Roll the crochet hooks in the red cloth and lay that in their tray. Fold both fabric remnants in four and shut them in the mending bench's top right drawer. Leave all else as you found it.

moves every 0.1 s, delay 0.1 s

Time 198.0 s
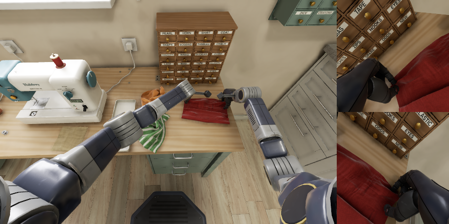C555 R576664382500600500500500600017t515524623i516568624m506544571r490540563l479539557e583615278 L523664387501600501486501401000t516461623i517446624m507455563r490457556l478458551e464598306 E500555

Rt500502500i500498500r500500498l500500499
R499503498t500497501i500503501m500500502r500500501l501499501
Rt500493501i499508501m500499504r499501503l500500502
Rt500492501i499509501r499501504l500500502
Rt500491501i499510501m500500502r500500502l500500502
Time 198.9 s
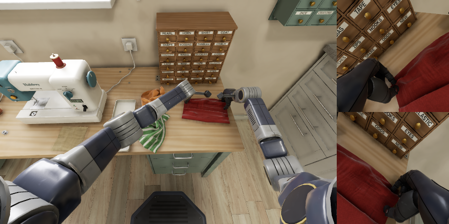C555 R576664382500600500500500600025t515519624i515575625m506544574r490541566l479539559e583615278 L523664387501600501486501401000t516461623i517446624m507455563r490457556l478458551e464598306 E500555

Rt501510499i501491499m500500498r500500498l500500499
Rt501517497i502484497m500500497r500500497l501500497
Rt501517496i502483496m500500497r500500497
R499504498t501513497i501488497m500500497r500500497l501501497
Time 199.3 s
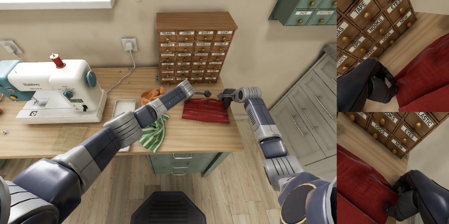C555 R576664382500600500500500600015t515526623i516568624m506544572r490540564l479539558e583615278 L523664387501600501486501401000t516461623i517446624m507455563r490457556l478458551e464598306 E500555

Rt500504500i500497500m500500497r500500497
R499502499t500498502i499503502m500500497r500500497l500500498
Rt499496502i499505502m500500497r500500497l500500498
R499503499t499495502m500500499r500500499
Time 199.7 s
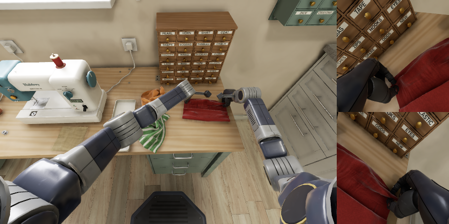C555 R576664382500600500500500600000t516537621i517558622m506544568r490540561l479540555e583615278 L523664387501600501486501401000t516461623i517446624m507455563r490457556l478458551e464598306 E500555

Rt499492502i499507502m500500502r500500502l500500502
Rt499489502i498509502m500501504r500501505l501498503
Rt499489502i498509502m500501504l500499505
Rt500489502i499509502m500501503r500501503
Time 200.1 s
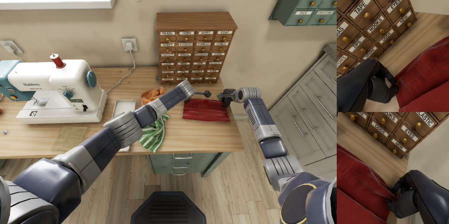C555 R576664382500600500500500600005t516533622i516562624m506544569r490540562l479539556e583615278 L523664387501600501486501401000t516461623i517446624m507455563r490457556l478458551e464598306 E500555

Rt500490502i499509502m500500502r500500502l500500502
Rt500491502i499509502m500500502
Rt500492501r500500501
Rt499498501i499502501r500500501
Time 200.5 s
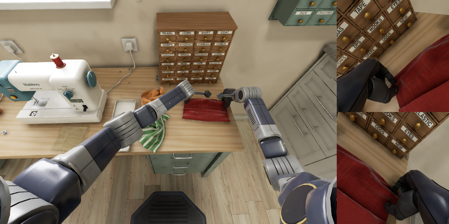C555 R576664382500600501500499600016t515526624i515568625m506544572r490540565l479539559e583615278 L523664387501600501486501401000t516461623i517446624m507455563r490457556l478458551e464598306 E500555

Rm500499501
R499505497t500503500i500497500
R500505497t501511498i502489498m500499499r500500498l500501499
R500504498t502517496i503483495m500500497r500500497l501500497
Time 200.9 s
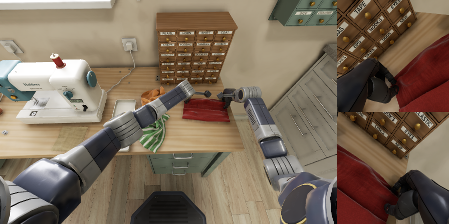C555 R576664382500600501500499600016t515525625i515568626m506543574r490540566l479539559e583615278 L523664388501600501486501401000t516461623i517446624m507455563r490457556l478458551e464598306 E500555

Rt501515496m500500497l501501497
Rt501511497i501489497m500500497r500500497
Rt500505499i500496499m500500497r500500497l501500498
R499502498t500504499i500497499m500500497l500500498
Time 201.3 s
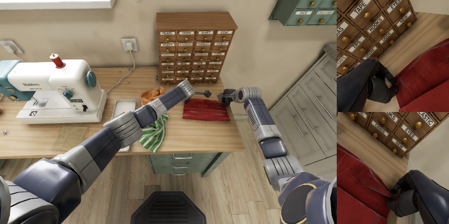C555 R576664382500600500500500600000t516539621i517553622m507543570r490540562l479540556e583615278 L523664387500600501486501401000t516461623i517446624m507455563r490457556l478458551e464598306 E500555

R499503498t500502500i500499500m500500497r500500497l500500498
Rt500499501i500501501m500500497l500500498
Rt499497501i499502501m500500497r500501498l500501498
Rt499497502i499503502m500501499l500501499
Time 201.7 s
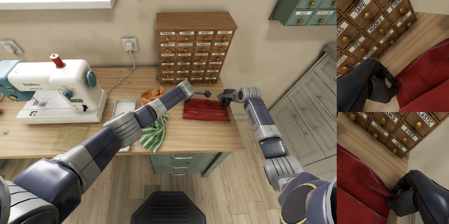C555 R576664382500600500500500600000t516539622i517554623m507544566r491540559l479540553e583615278 L523664387501600501486501401000t516461623i517446624m507455563r490457556l478458551e464598306 E500555

R499504498t499496502i499504502m500500501r499501500l500501501
Rm500500502r499500501l500500501
Rt499494501i499505501r500500503l501499502
Rt499493501i499507501m500498504r500499504l501498503
Rt499493502i499507502m499500507l501498504
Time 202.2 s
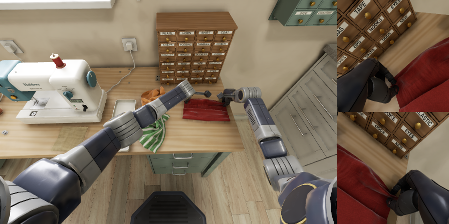C555 R576664382500600501500499600000t516538623i516555624m507544567r490541561l479540554e583615278 L523664387501600501486501401000t516461623i517446624m507455563r490457556l478458551e464598306 E500555

Rt500493502i499508502
Rt500492502i499508502r500500502l500500502
Rt500492502i499508502r500500502
Rt499492502m500500501r500500502l500500501
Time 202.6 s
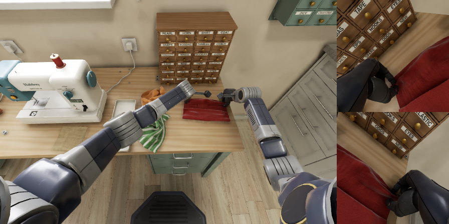C555 R576664382500600501500499600002t515534624i516560625m506544574r490540564l479539558e583615278 L523664387501600501486501401000t516461623i517446624m507455563r490457556l478458551e464598306 E500555

R499505498i498507502r500500502l500500501
Rt499493501
hold
hold
hold
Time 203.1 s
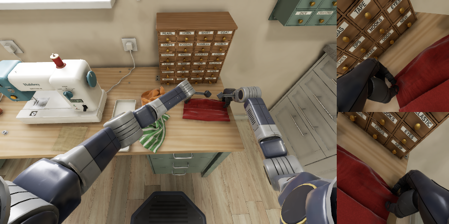C555 R576664382500600501500499600009t515529625i515562626m506544574r490540566l479539559e583615278 L523664388501600501486501401000t516461623i517446624m507455563r490457556l478458551e464598306 E500555

Rt500502500i499501500
R500505497t501506499i501494499m500500499r500500499
Rt501513497i502487496m500500497r500500497l501501498
R499504498t502518494i503481493
R499503498t502515495m500500497r500500497l501501497
Rt501511496m500500497r500500497
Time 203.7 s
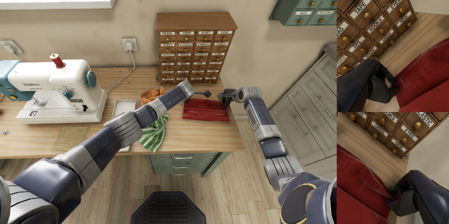C555 R576664382500600500500500600000t515538623i517553623m506544572r490540564l479539558e583615278 L523664387501600501486501401000t516461623i517446624m507455563r490457556l478458551e464598306 E500555

Rm500500497r500500497l500500498
Rm500500497r500500497l500500498
R499503498i502490496m500500497r500500497l500500498
Rt501511496m500500497l500501498
Rm500500497r500501497l500501498
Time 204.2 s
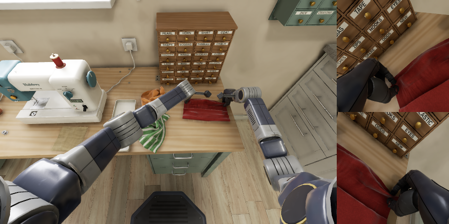C555 R576664382500600500500500600000t515538622i517553623m506544568r490540560l479540554e583615278 L523664387501600501486501401000t516461623i517446624m507455563r490457556l478458551e464598306 E500555

Rm500500497l500501498
Rm500500497
Rm500501498r499501499l500501499
hold
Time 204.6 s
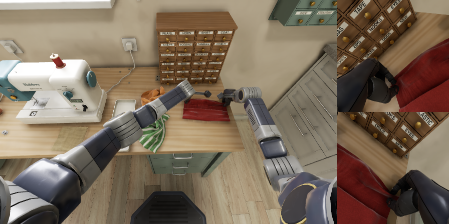C555 R576664382500600500500500600000t516538622i517553623m506544564r490541557l478541552e583615278 L523664387501600501486501401000t516461623i517446624m507455563r490457556l478458551e464598306 E500555

Rr500502499
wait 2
R499502499 L499499499
R498500498 L499498498
R498498498 L499495498
R499495497 L499493497
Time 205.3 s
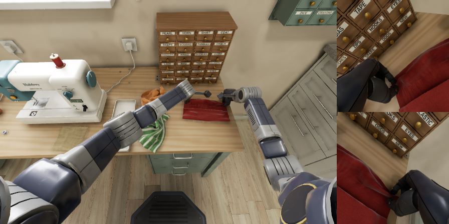C555 R576664382500600500500500600000t516538622i517553623m506545563r490543556l478542551e583615278 L523664387500600501486501401000t516461623i517446624m507455563r490457556l478458551e463598305 E500555

R499492497 L499492496
R499491496 L498491495
R499491496501500500500 L499491495
R499491496 L499492495501500500500
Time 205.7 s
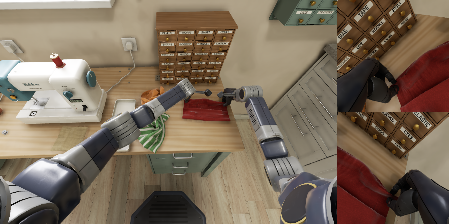C555 R575662380500600500500500600000t516538622i517553623m506545563r490543556l478542551e583615277 L522661386501600501486501401000t516461623i517446624m507455563r490457556l478458551e461599305 E500555

R499492495502500500500 L499492495502500500500
R500492494503500500500 L498492494503500499500
R500492493503500500500 L498492492503500499500
R499492493502500500500 L498492492503500500500
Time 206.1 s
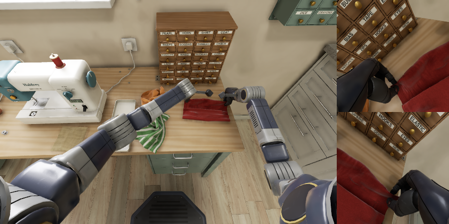C555 R576658379500600503500497600000t516538622i517553623m506545563r490543556l478542551e583617274 L523658384501600503486504401000t516461623i517446624m507455563r490457556l478458551e458601304 E500555

R499492492503500500500 L499492492502500500500
R499493492503500500500 L498493492502500500500
R499494492503500500500 L499494492503500500500
R499494492503500500500 L499496492503500500500
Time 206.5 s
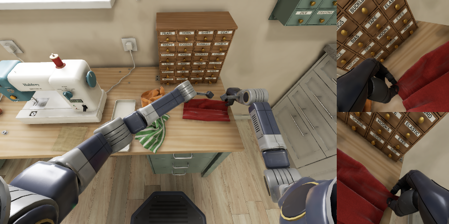C555 R576655376500600507500493600000t516538622i517553623m506545563r490543556l478542551e582619270 L522654381501600507486507401000t516461623i516446624m507455563r490457556l478458551e454604303 E500555

R499495491503500500500 L498496492503500499500
R499496491503500500500 L498496492503500499500
R499497491503500500500 L498497491503500500500
R500497491503500500500 L499497491503500500500
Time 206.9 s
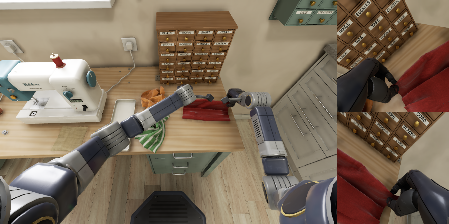C555 R575653373500599512500488599000t516538622i517553623m506545563r490543556l478542551e580622265 L522653378502599512486512402000t516461623i516446624m507455563r490457556l478458551e452607301 E500555

R499498491502500500500 L499498490
R499498490502500500500 L499497490503500499500
R499497490503500500500 L498498490503500499500
R499498490503500500500 L498498490503500500500
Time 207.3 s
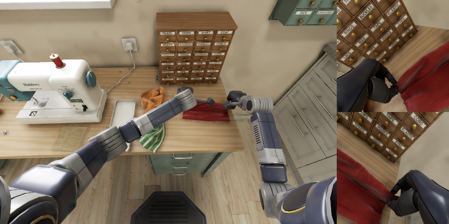C555 R576653370500599515500485599000t516538622i517553623m506545563r490543556l478542551e577624260 L522652375503599516486516402000t516461623i516446624m507455563r490457556l478458551e449610298 E500555

R499498491503500500500 L499498491503500500500
R499498492 L499499492
R499499493501500500500 L499500494501500500500
R499500495501500499500 L499500495501500500500
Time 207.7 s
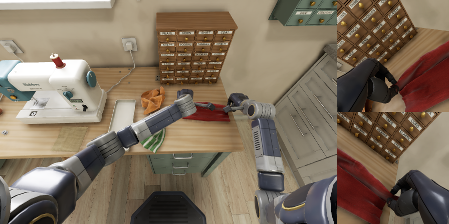C555 R576652366500598519501481598000t516538622i517553623m506545563r490543556l478542551e573626255 L522651371503598520486520403000t516461623i516446624m507455563r490457556l478458551e448612296 E500555

hold
hold
hold
hold
R500499498501500500500 L499499498501500500500
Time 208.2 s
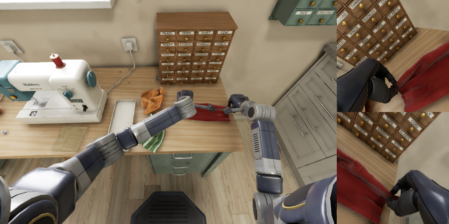C555 R576652365500598520500480598000t516538622i517553623m506545563r490543556l478542551e572627254 L522651370503598521486521403000t516461623i516446624m507455563r490457556l478458551e447613295 E500555

R500499496502500500500 L498499496e496500500
R499499494502500500500 L498500493502500499500
R499499492502499500500 L498500492503500499500
R500499491503500500500 L499501491503500499500
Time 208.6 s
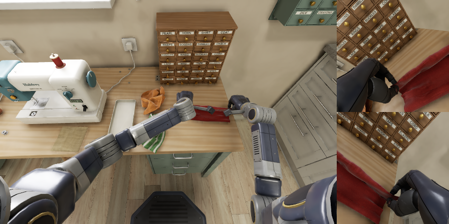C555 R576652364500597522500478597000t516538622i517553623m506545563r490543556l478542551e570628252 L521651369503597523486523404000t516461623i516446624m507455563r490457556l478458551e446614294 E500555

R500500491504500500500 L498501491503500500500
R500500491504500500500 L498501491503500500500
R500500490503500500500 L498501491503500499500
R500500490503500500500 L498501491503500499500
